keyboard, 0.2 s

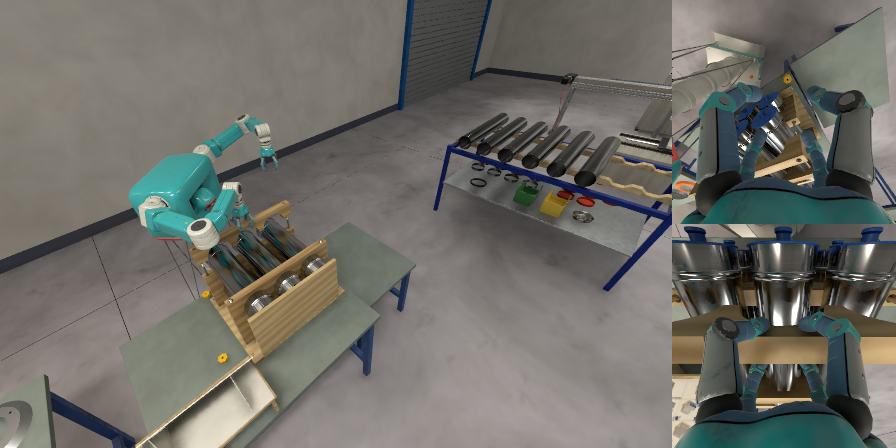R -506 890 1087, 0 100 0, 100 0 -3, 47, tips 0 -30 122, 30 0 122, 0 31 123, -31 0 122. L -420 773 1481, 0 100 1, 54 -1 84, 66, tips 0 40 123, 39 0 123, 0 -40 123, -40 0 123. Base. Camera 1464, -3 64 77, 100 4 0

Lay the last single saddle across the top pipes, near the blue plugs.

R> a1 f8 x15 L> x1
